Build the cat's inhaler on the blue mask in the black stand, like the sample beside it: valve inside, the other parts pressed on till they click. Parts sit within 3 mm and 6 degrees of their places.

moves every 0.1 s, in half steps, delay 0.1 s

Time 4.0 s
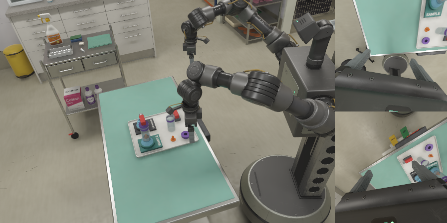C541 R519705588500600500495500400110e579633606 L509709457500600500505500600110e565635427

hold
R500500500500486500500
R500500500500462500500
R500500500500432500500
R502500500500408500500
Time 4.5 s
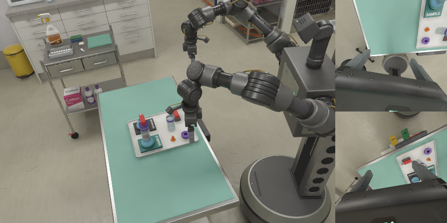C541 R519705588500600500511500401110e579633606 L509709457500600500505500600110e565635427

R502498500500392500500e513480485
R500498500500384500500e510484490
R500498500500388500500
R500500500500398500500e498502502
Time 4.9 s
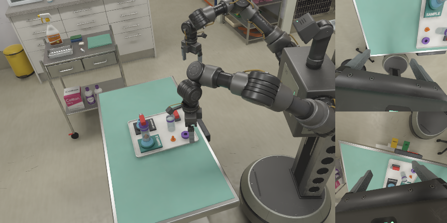C541 R519705588500600500573500432110e581630604 L509709457500600500505500600110e565635427

R500500500500420500500
R500500500500444500500
R500500500500470500500
hold
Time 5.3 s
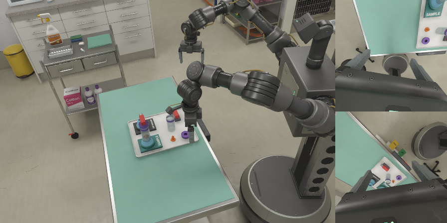C541 R519705588500600500597500475110e581629604 L509710457500600500505500600110e565635427

hold
R500500500500500500500
hold
R500498500 L500498500
R500490500e500492502 L502490500e500492500
R500476500e500478502 L502478500e500478500
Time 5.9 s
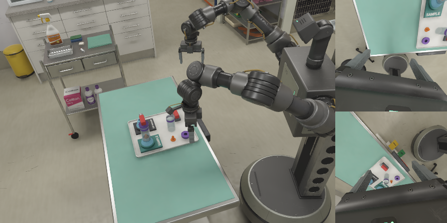C541 R519705588500600500598500478110e581629604 L509709457500600500505500600110e565635427

R500460500e500462502 L500462500e500462500
R502448500e502450500 L500448500e500452502
R502438500e503444495 L500438500e503446505
R500444500e503448497 L502442500e503448503
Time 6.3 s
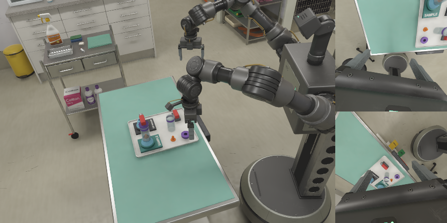C541 R519700588500600500597500478110e581623604 L509704457500600500505500600110e565628427

R500450500e502452500 L502450500e502452502
R500458500e500456502 L500456500e500456500
R500458500e500456502 L498458500e500456500
R500454500e500454500 L500456500e500454500
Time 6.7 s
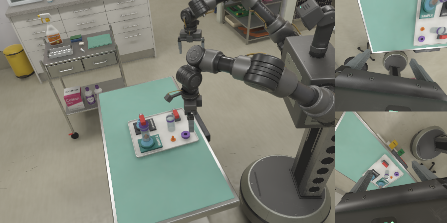C541 R519688588500600500597500478110e582613603 L509692457500600500505500600110e565619428

R500454500e500454500 L502454500e500454500
R500452500e500454500 L502452500e500454500
R500456500e500456502 L500454500e500456500
R500462500e499458504 L500462500e497458497
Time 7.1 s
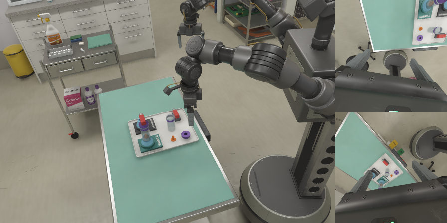C541 R519681588500600500597500478110e582604603 L509685457500600500505500600110e565610428

R500474500e497466507 L500476500e497468495
L500490500
R500498500
hold
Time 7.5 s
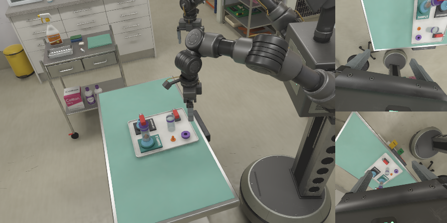C541 R519674588500600500597500478110e581598604 L509678457500600500505500600110e565603427

hold
hold
hold
B501500505
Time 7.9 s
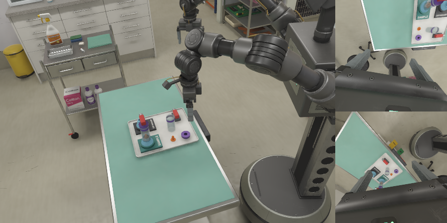C541 R519674588500600500597500478110e581598604 L509678457500600500505500600110e565604427

B503500515
B505500529
R497500495 L499502496 B507500541
L501502494 B509500553
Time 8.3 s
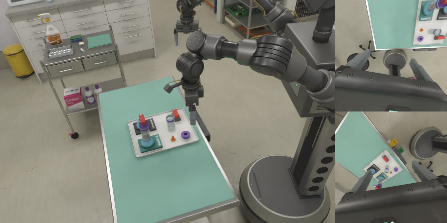C541 R513674581500600500599500483110e576598601 L510678449500600500499500600110e567604424

L501500494 B511501562
R501498496 L501500496 B513501570
B514501575
L502500498 B514501578
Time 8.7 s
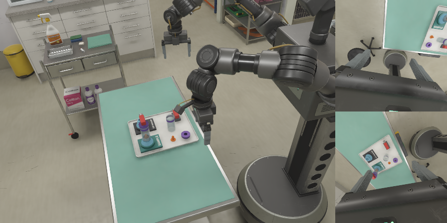C541 R499674556500600500600500499110e557598584 L517678426500600500483500599110e579604408

R500500498 B514501580
B514501580
B513501575
B512501569
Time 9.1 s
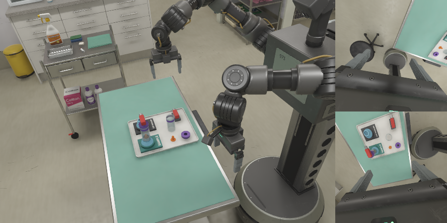C541 R485674512500600500597500525110e536598558 L536678391500600500459500591110e597604392

B511501562
R501498504 B509501553
R501498504 L498498502 B507501540
B505500528
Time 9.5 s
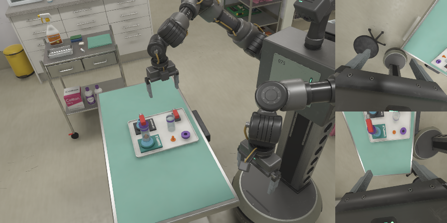C541 R482674482500600500591499541110e524598534 L554678372500600500444500583110e615604382

L499498504 B503500515
R499500506 L497500507
R499500506
hold
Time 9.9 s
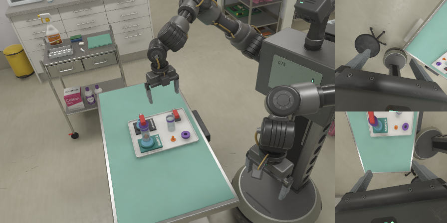C541 R483674476500600500590500544110e521598527 L558678368500600500441500580110e620604380

L500498500
hold
hold
hold
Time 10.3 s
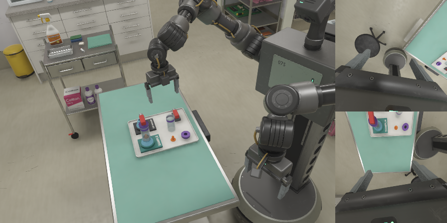C541 R482674476500600500590500544110e521598528 L557678369500600500441500580110e620604381

hold
R501512506
R501528514500502500500
R502556526500504500500
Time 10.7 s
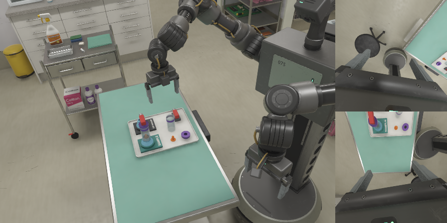C541 R483675477500600500590500544110e521598528 L557678369500600500441500580110e620604381

R501580539500506500460e453548554
R501600549500506500460
R502606553500506500460e447570563
R504610552500506500460e450576561
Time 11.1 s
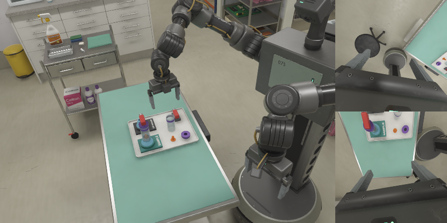C541 R483691485500600500591500541100e513606537 L557678369500600500441500580110e620604381

R503612551500506500460e457576555
R503612551500506500460e462578550
R503612551500506500468e466582549
R503612551500506500500e469584546
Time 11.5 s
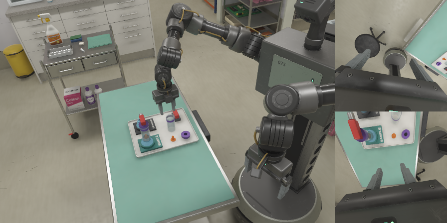C541 R483710493500600500593500538050e504621548 L557678369500600500441500580110e620604381

R503612549500506500500e473588545
R502610547500506500500
R502612547500506500500e484586538
R502612545500506500500e488588538
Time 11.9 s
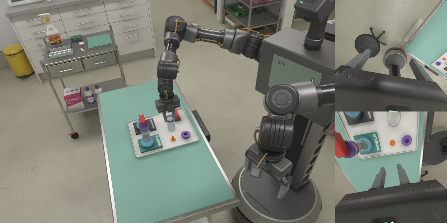C541 R484735504500600501594500533032e499638556 L557678369500600500441500580110e620604381

R502614545498506500500e493582530
R503610540498506500500e496572519
R502606536500506500500e497574523
R502588526500506500500e499570515
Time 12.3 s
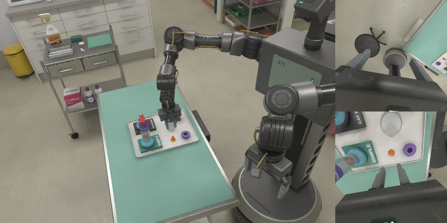C541 R484757512500600500596500529032e497653562 L557678369500600500441500580110e620604381

R500574518e502556508
R500552510e500534498
R501534506500502502500e499520494
R502516502e499508496
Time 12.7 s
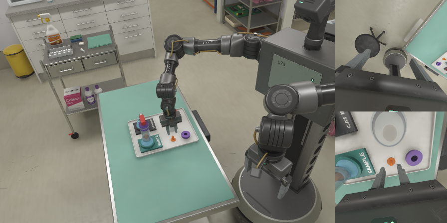C541 R484770516501600500596499527032e497664563 L557678369500600500441500580110e620604381

hold
hold
hold
hold
R500508498
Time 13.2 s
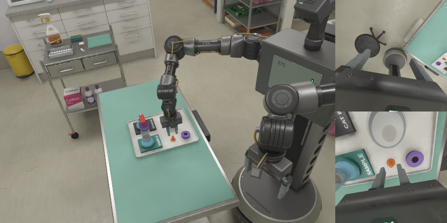C541 R484772516500600500596500526032e497665563 L557678369500600500441500580110e620604381

R500518498
R500530498
R500536500
R500532500
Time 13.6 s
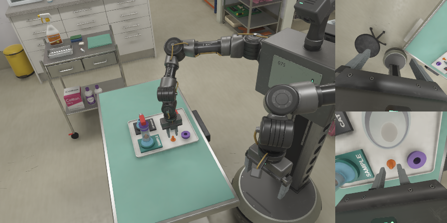C541 R484775516500600500596500526032e497667562 L557678369500600500441500580110e620604381

R500522500
hold
hold
hold
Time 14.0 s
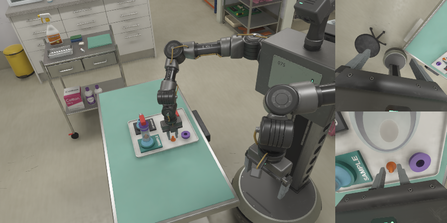C541 R484779515500600500596500526032e497670560 L557678369500600500441500580110e620604381

R500500500500500500478
hold
hold
hold
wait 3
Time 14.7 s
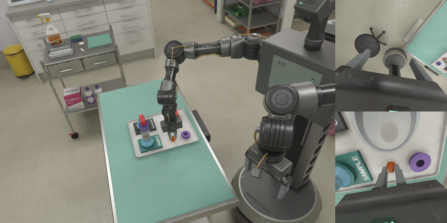C541 R484780515500600500596500526014e497670560 L557678369500600500441500580110e620604381

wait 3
R500486500
R500470500
R497444503
R490422509e504452526
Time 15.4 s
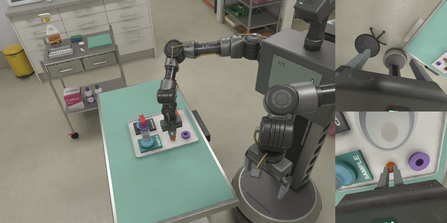C541 R484777515500600500596500526013e497669561 L557678369500600500441500580110e620604381

R473408518e503440532
R455406529
R437418541
R425434548
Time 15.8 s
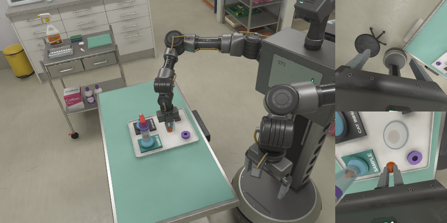C541 R479761519500600500596500526013e498659567 L557678369500600500441500580110e620604381

R412452557
R407468560
R404486563500500500500
R403498561
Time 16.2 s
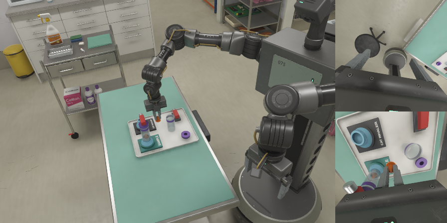C541 R463750529500600500596500526013e499655570 L557678369500600500441500580110e620604381

R407514558
R416524554
R434532542
R450536532e488554447
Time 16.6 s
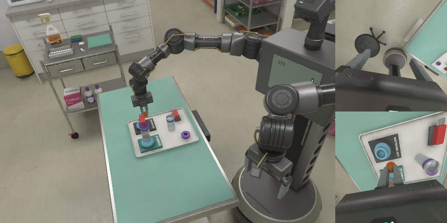C541 R446752540501600500596499526013e497658563 L557678369500600500441500580110e620604381

R471532517
R488528509
R495514503
hold
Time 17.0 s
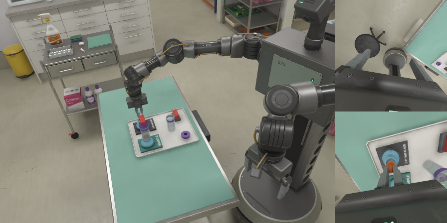C541 R439758544501600500596499527013e496666555 L557678369500600500441500580110e620604381

hold
hold
hold
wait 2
R502510500
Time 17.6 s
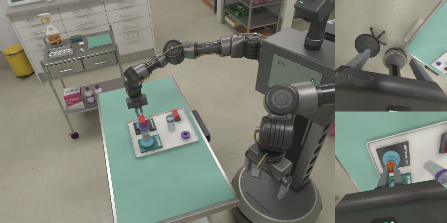C541 R438759545500600500596500526013e496667555 L557678369500600500441500580110e620604381

R502522500
R502530500
R500528500
R500524500
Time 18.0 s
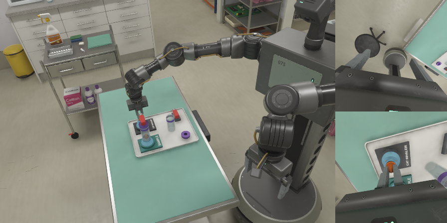C541 R439763545500600500596500526013e496669554 L557678369500600500441500580110e620604381

R500520500
hold
hold
hold
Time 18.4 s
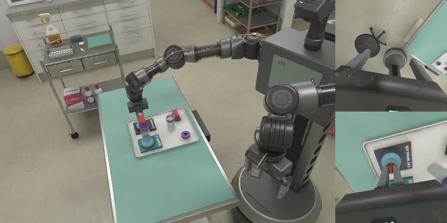C541 R439766544500600500596500526013e496672552 L557678369500600500441500580110e620604381

R502500500500500500513
hold
hold
R500500500
hold
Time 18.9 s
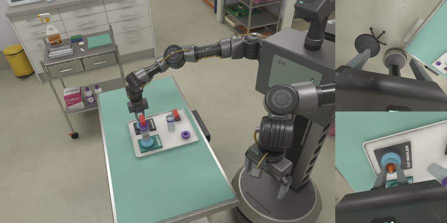C541 R439766544500600500596500526026e496672553 L557678369500600500441500580110e620604381

hold
R500486500
R502470500
R516444498
R536426496
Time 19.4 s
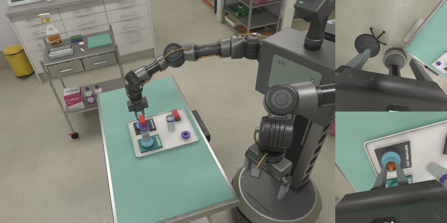C541 R439763544500600500596500527026e496670554 L557678369500600500441500580110e620604381

R565426489
R593442483500500500540
R611466481500500500540e532470595
R618484479500500498540e529480582
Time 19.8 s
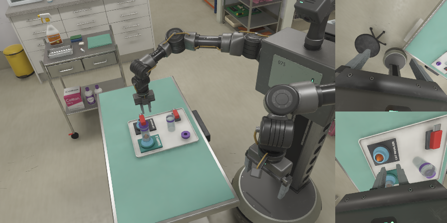C541 R452750542499600500596500526036e499660571 L557678369500600500441500580110e620604381

R616500480500500498527
R610508479
R593520483
R573524488
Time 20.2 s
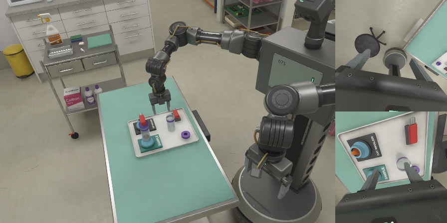C541 R474750538499600500596501527070e504658584 L557678369500600500441500580110e620603380

R547526491
R528522496
hold
hold
